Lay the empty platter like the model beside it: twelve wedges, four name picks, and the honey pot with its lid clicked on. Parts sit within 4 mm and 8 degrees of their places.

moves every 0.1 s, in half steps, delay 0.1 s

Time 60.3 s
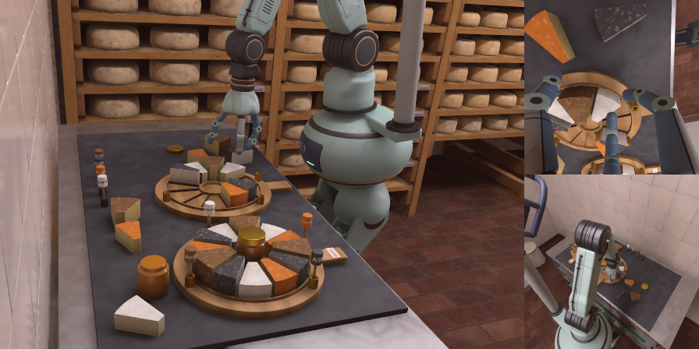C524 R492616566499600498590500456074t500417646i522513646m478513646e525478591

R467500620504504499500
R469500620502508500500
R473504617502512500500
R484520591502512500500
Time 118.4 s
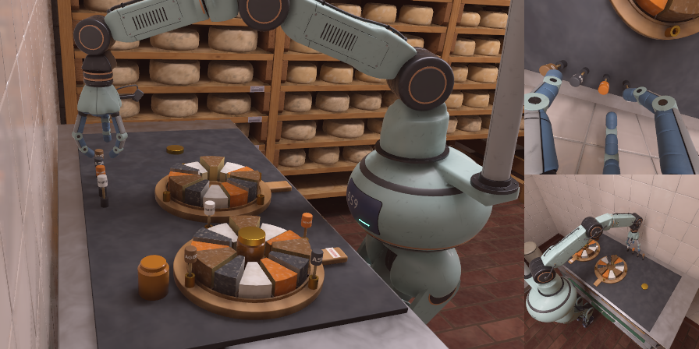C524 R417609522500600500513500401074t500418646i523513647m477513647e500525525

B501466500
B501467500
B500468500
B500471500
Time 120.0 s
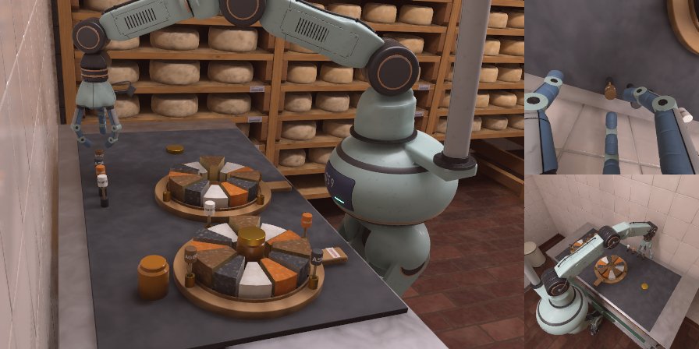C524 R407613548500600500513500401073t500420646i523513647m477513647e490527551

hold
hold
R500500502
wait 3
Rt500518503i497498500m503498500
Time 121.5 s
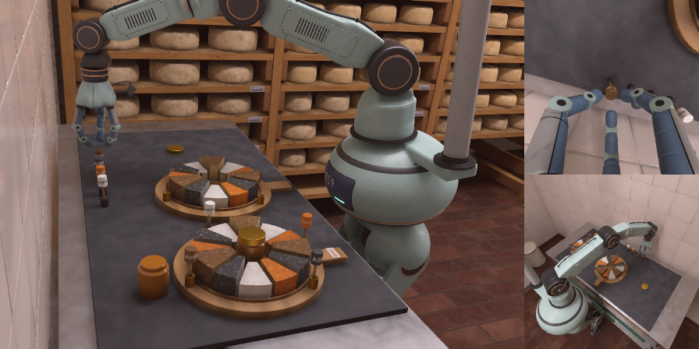C524 R407613549500600500513500401030t500477647i520511647m480511646e490527551

R500520502500502502500m501500500
R500538502
R500540502
R498532502
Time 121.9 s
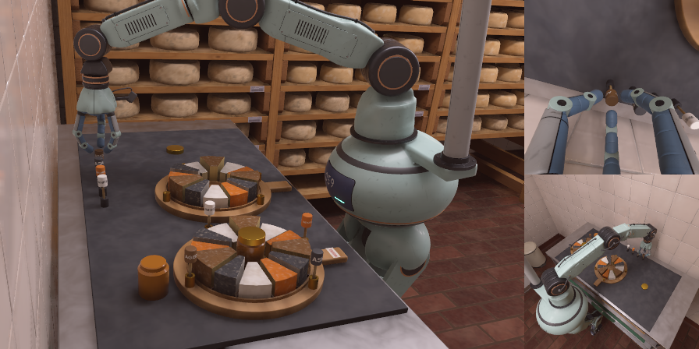C524 R407619549500600500512500401030t500477647i520511647m481511646e490529551

R500518500
hold
R500500500
hold
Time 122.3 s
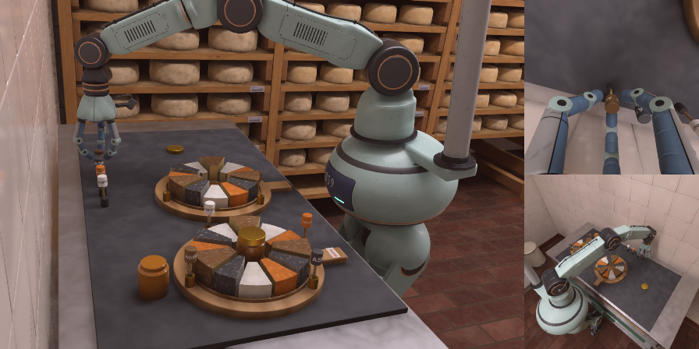C524 R407622549500600500512500401030t500477647i520511647m481511646e489531551

Rt500506500i496498500m504498500
hold
Rt500506500i496497500m504498500
Rt500506500i496497500m504497500
Rt500506500i496497500m504497500
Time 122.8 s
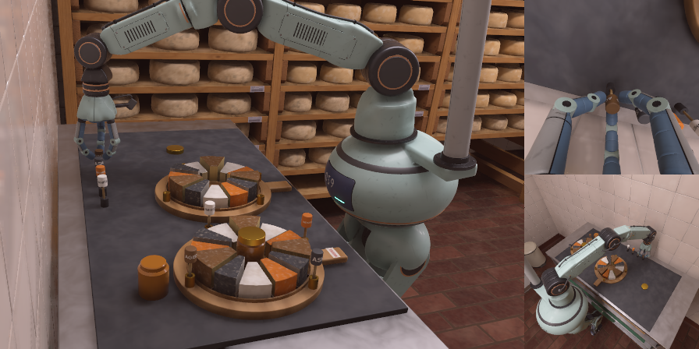C524 R407622549500600500512500401020t500483647i516510647m484509647e489531551

Rt500501500i499500500m501500500
Rt500505497i493496496m507496496
Rt500510494i487492492m513493492
R500496500t500514493i483490490m516490490
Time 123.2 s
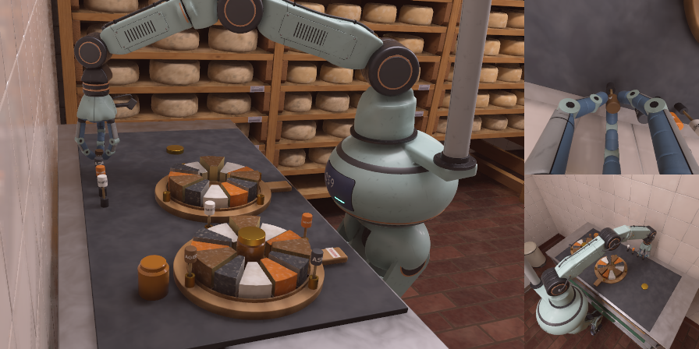C524 R407622549500600500512500401017t500485647i515509647m486509647e489531551

R502468498t500513493
R510442492
R538442468
R571456444500500498500
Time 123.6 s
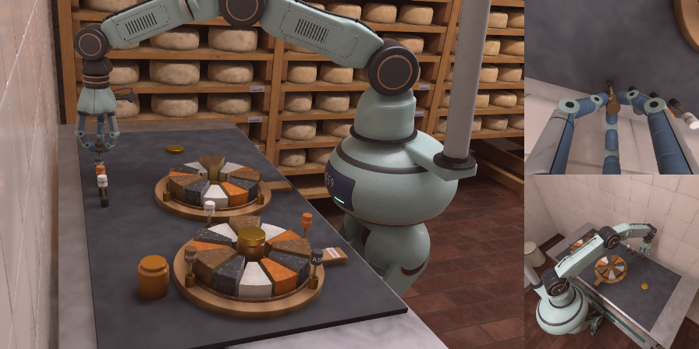C524 R408615548499600500512500401014t500487646i514508646m487508646e491526551

R590470429
R596484426498500498500
R599488424497500495500
R596490426497500495500
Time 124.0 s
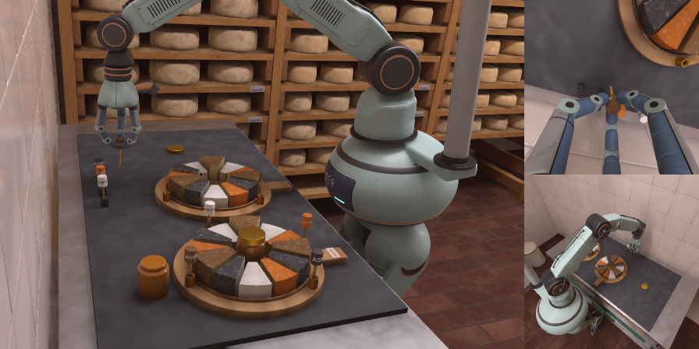C524 R426609534500600499512500401014t500487646i514508646m487508646e502506544

R597490424
R594492425498500498500
R575510442
R551528462498500498500
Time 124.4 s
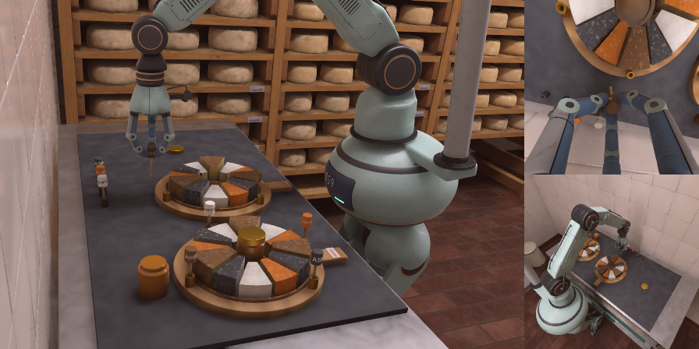C524 R448607518501600498512498401014t500487646i514508646m487508646e514493537

R522524481
R505508495
hold
hold
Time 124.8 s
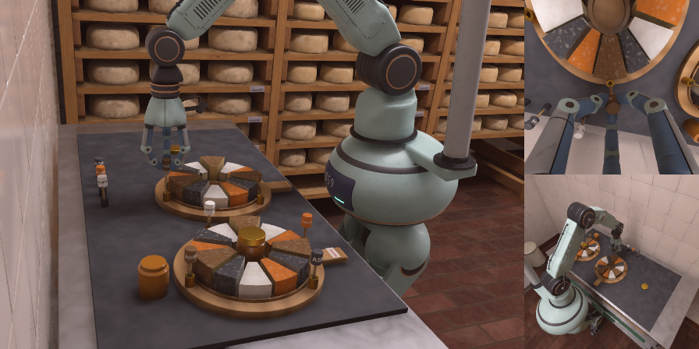C524 R455611513502600498512497401014t500487646i514508646m487508646e515492535

R500512502498500498500
R499522504497500495500
R499524504
R500522502
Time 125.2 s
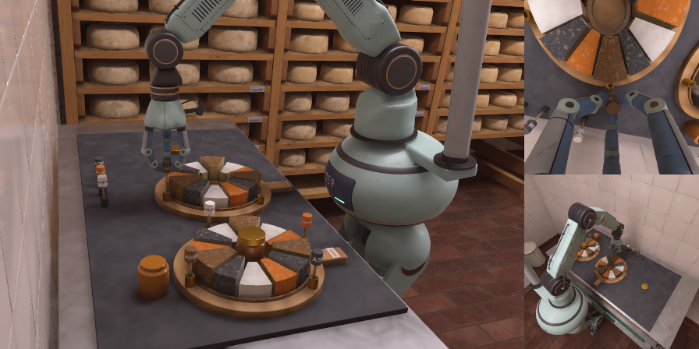C524 R455613514504600496512496401014t500487646i514508646m487508646e514494535

R500522500
R500520500
R500510500
Rt500512494m515492491
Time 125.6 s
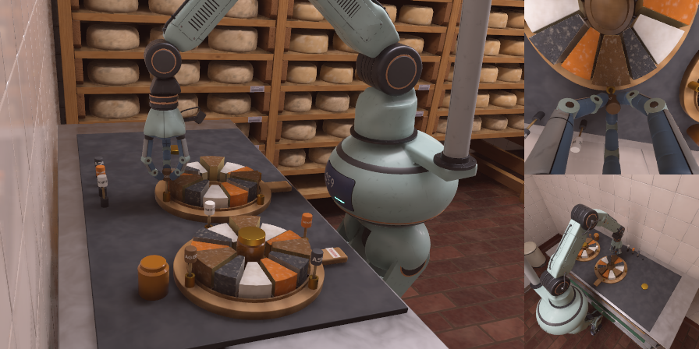C524 R455618514504600496512496401014t500487646i514508646m487508646e512496535

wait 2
Rt500506497i491495496m508496496
Rt500499500i499500500m500499500
Rt500498500i502501500m498501500
Rt500496500i503502500m497502500
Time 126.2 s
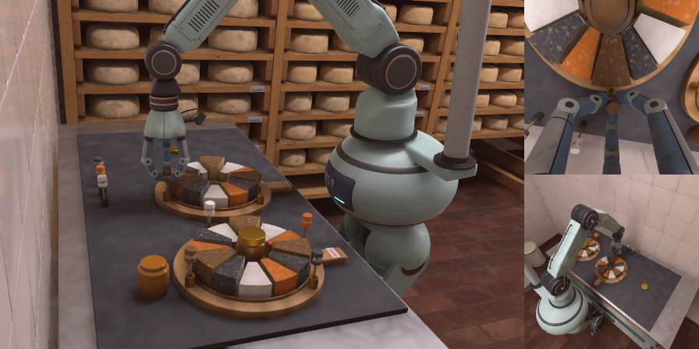C524 R455618514504600496512496401016t500486646i515508647m486508646e512496535

Rt500493500i505503500m495503500
Ri505503500m495503500
Ri502501500m497501500
hold
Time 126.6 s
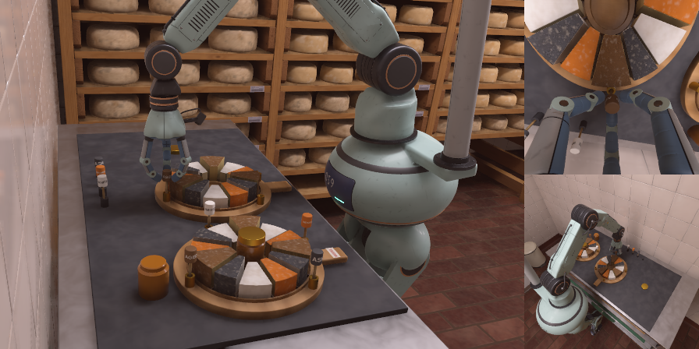C524 R455618514504600496512496401027t500479647i519511647m481511646e512496535

hold
hold
R498482502
R493452503
R467444516500498500500
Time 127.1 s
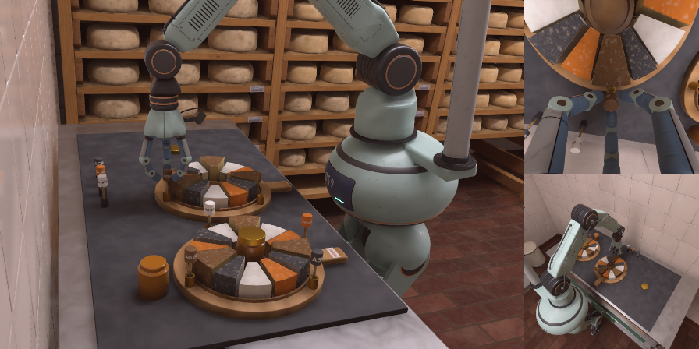C524 R454617514504600496512496401029t500478647i520511647m480511646e512495535

R426462540502498500500
R397486555504496501500
R386500559504494503500
R386504559503496505500
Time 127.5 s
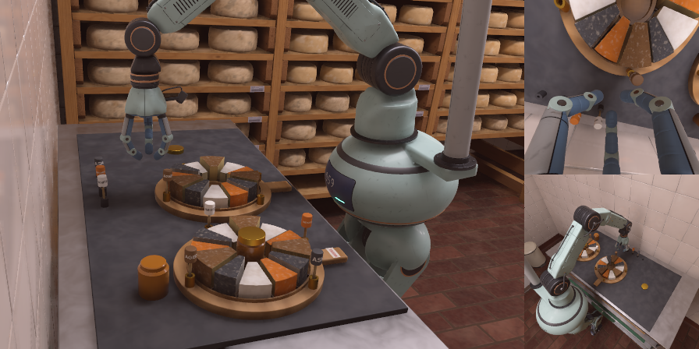C524 R440608521504600498514497401029t500478647i520511647m480511646e508499539

R388504559503496505500
R403514552503496505500
R428534538
R455536523
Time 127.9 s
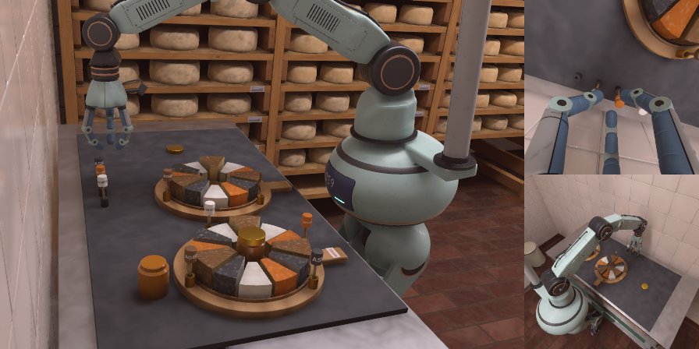C524 R416609534502600500517499402029t500478647i519511647m480511646e495517544

hold
R498502502
hold
hold
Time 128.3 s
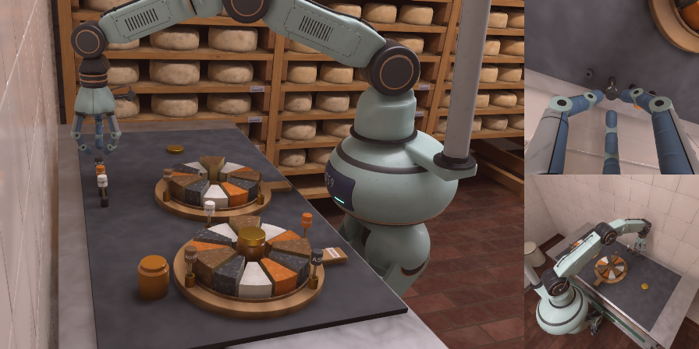C524 R411614536501600500518500402029t500478647i519511647m480511646e492525545

R498520498500498502500
R500538498
R500540500
R500530500500500502500
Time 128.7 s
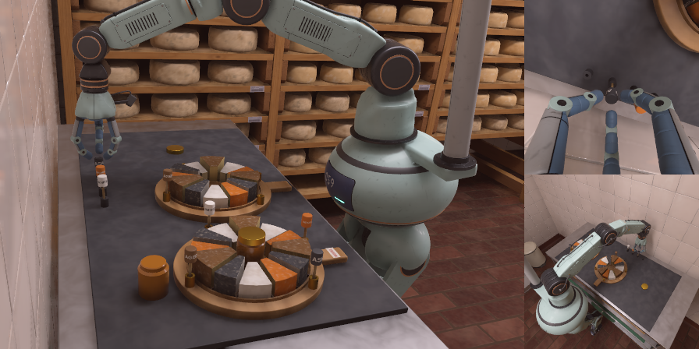C524 R410618536500600500518500402029t500478647i519511647m480511646e491526545

R500518500
R500506500
hold
hold
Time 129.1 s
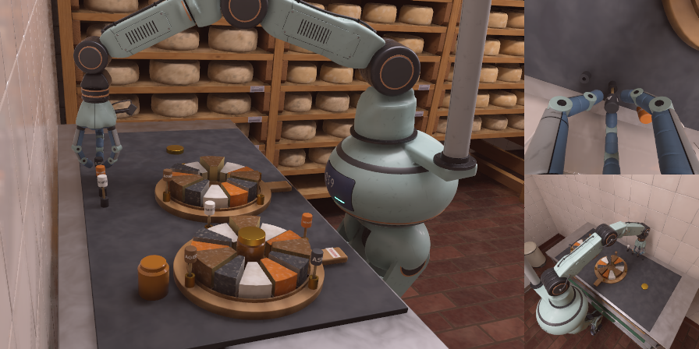C524 R410622536499600500518500402029t500478647i519511647m480511646e491528545

Rt500505500i496498500m503498501
hold
Rt500505500i496497500m504498500
Rt500505500i495497500m505497500
Rt500505500m505497500
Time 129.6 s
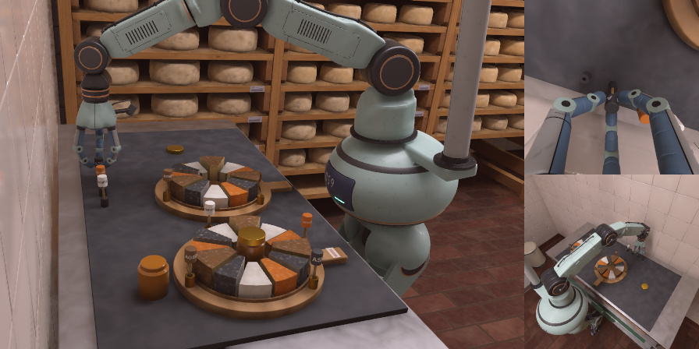C524 R410622536499600500518500402021t500482647i516509647m483510647e491528545

Rt500503500m502499500
Rt500504497i493496496m507497496
Rt500509495i487493492m513493492
R500496500t500513493i483490489m517490489
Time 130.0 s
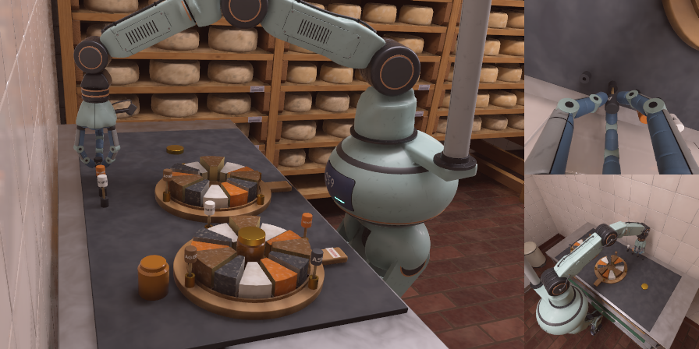C524 R410622536499600500518500402016t500485647i514508647m485508647e491528545

R500472498
R509448497i485492491m516491491
R540442491
R576448483
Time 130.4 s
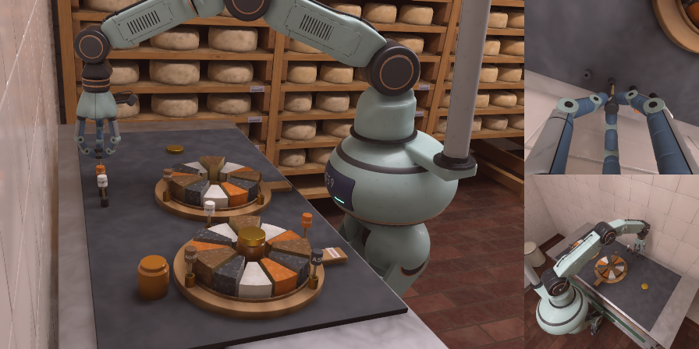C524 R412615536499600500518500402014t500486646i513507646m486508646e492524545

R599460479
R610476477502500500500
R614484477
R614482476500500500500
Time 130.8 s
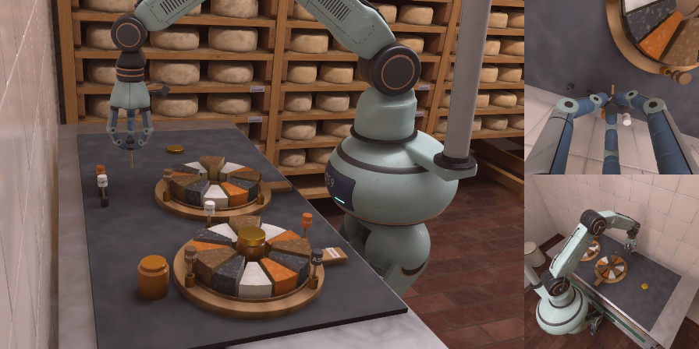C524 R434608531498600500518501402014t500486646i513507646m486508646e505501543

R612482477500500500500
R612484477500500500500
R616484476500500500500
R614484476500500500500
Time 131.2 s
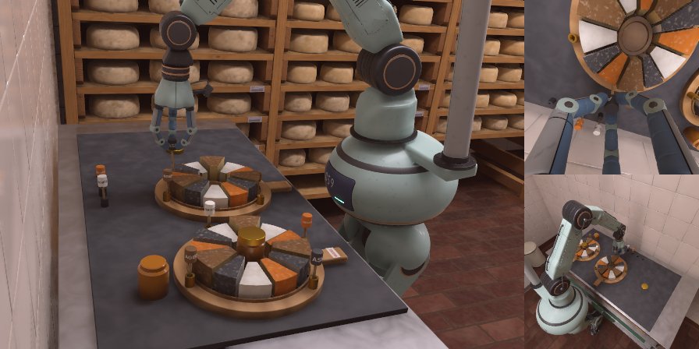C524 R459604527496600500518501402014t500486646i513507646m486508646e521485541

R614482476
R614482476500500500500
R612484477
R612488477500500500500
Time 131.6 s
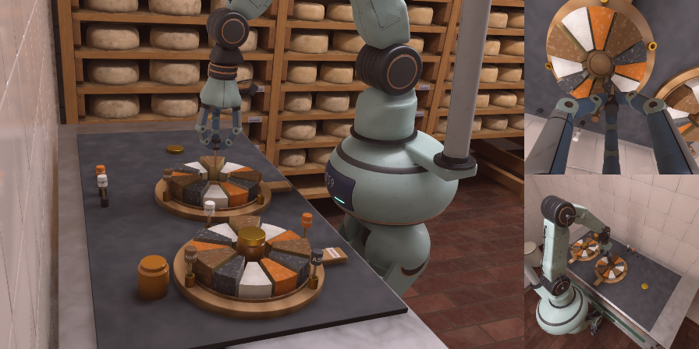C524 R484600522495600500518501402014t500486646i513507646m486508646e539474542

R606508476
R595532478
R564554485500500498500
R530560493
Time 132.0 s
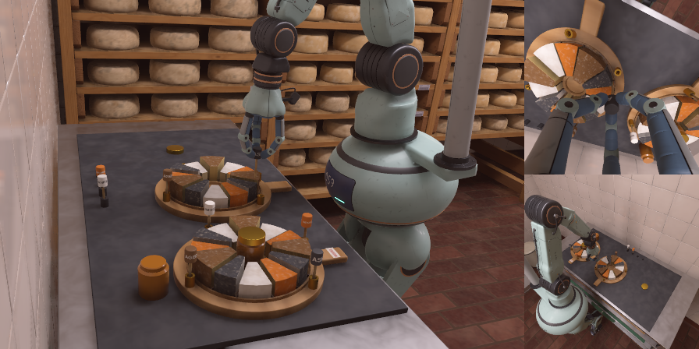C524 R506604518494600501518502402014t500486646i513507646m486508646e551470542

R509540497
R502514500
hold
hold
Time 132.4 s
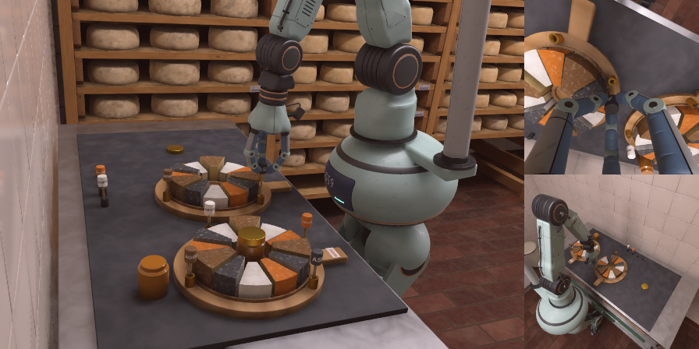C524 R508611517495600501518502402014t500486646i513507646m486508646e545472538

R499510504498500502500
R501522506495500503500
R501524504497500504500
R500522502
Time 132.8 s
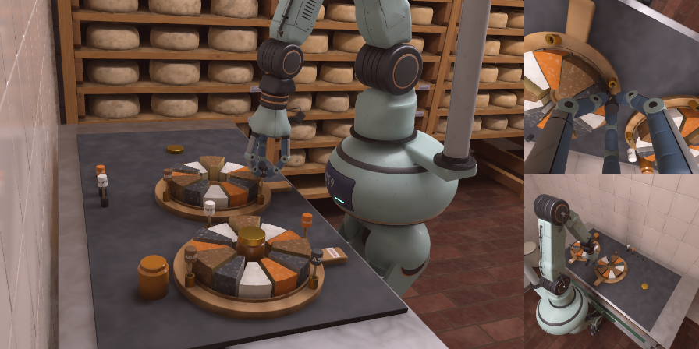C524 R509614518493600499518500402014t500486646i513507646m486508646e544473538

R502522500
R500520500
R500512500
hold
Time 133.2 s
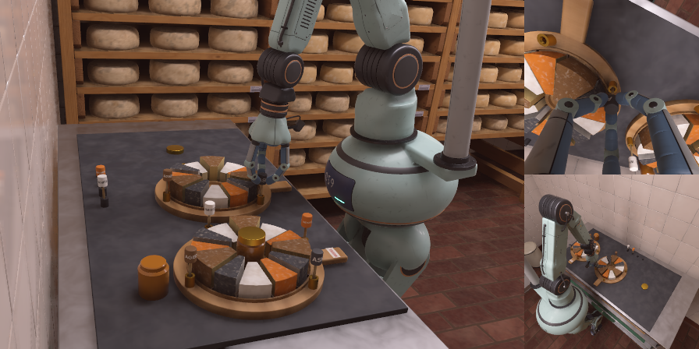C524 R508619518493600499518500402014t500486646i513507646m486508646e539475535

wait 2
Rt500506497i492496496m508496496
Rt500499500i499500500m501500500
R500500500t500498500i502501500m498501500
Rt500496500i503502500m497502500
Rt500494500i505503500m495503500
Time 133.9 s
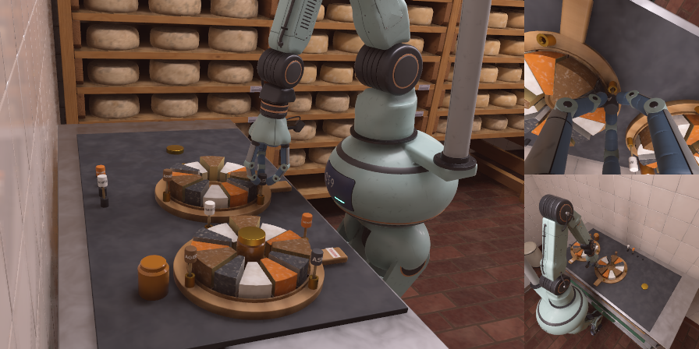C524 R509618518493600499518500402018t500484646i514508646m484508647e539475535

Ri505503500
Ri503502500m498502500
hold
hold
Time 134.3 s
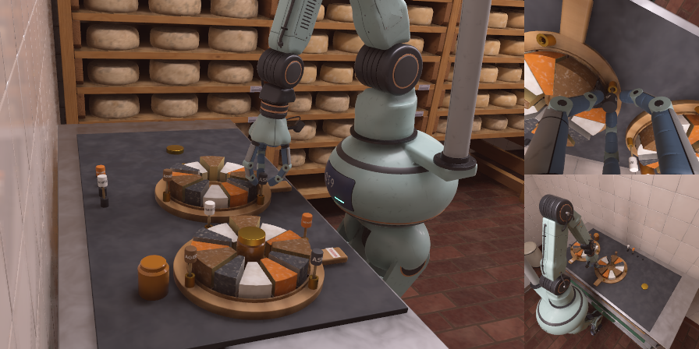C524 R509619518493600499518500402029t500478646i519511646m480511647e539476535

hold
R498484500
R496458501
R473448503
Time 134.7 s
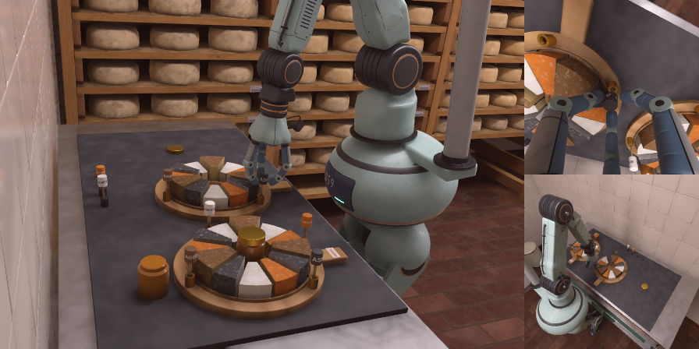C524 R508617518493600499518500402029t500478646i519511646m480511646e540475536

R434460505500502498500
R399476507500506498500
R385492508500508498500
R383500508500508498500
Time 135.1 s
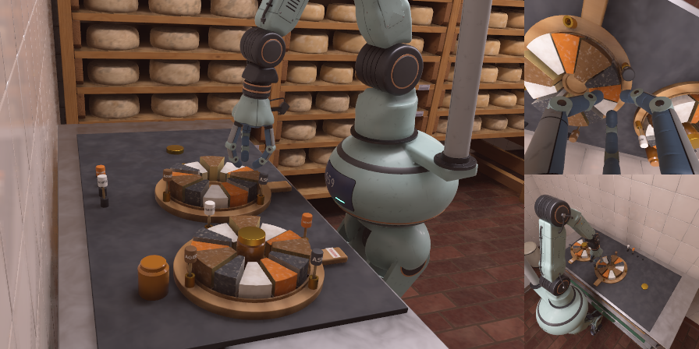C524 R496608519493600499516500401029t500478646i519511646m480512646e541473540

R383502508500508498500
R387502508500508498500
R384502510500510498500
R383502510500510498500
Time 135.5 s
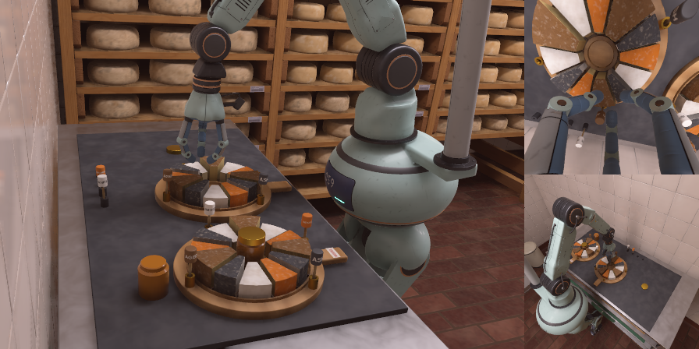C524 R470608520496600499510500401029t500478646i519511646m480512646e527482539

R383502508500510498500
R385502508500508498500
R383502508500508500500
R381502507500508500500
